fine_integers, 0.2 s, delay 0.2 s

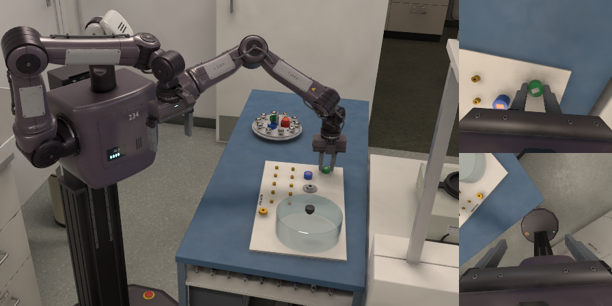R 305 37 1216, 0 0 -100, 0 -100 0, 110. L 409 643 911, 0 0 -100, 73 68 0, 28. Base. Camera 1333 -785 1952, -60 61 -51, 71 71 1
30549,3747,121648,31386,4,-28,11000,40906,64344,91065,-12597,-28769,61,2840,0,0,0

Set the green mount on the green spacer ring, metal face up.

30546,3733,121655,31392,3,-44,11000,36995,65818,96166,-12601,-28777,50,27,-5,3,4
